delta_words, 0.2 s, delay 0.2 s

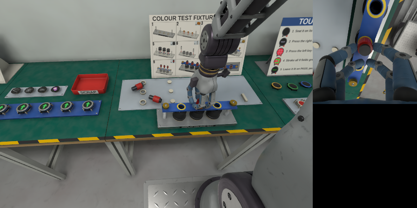R 162 427 357, 0 100 0, 36 0 -93, 29, tips 18 -22 146, 18 23 146, -18 10 142, -18 -9 142. Base. Head -4 51. Camera 546, 0 78 63, 100 0 0

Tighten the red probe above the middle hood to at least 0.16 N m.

R right 10 up 1 near 9 ccw 47 open 5t500496500i500502500m500504500r500496500
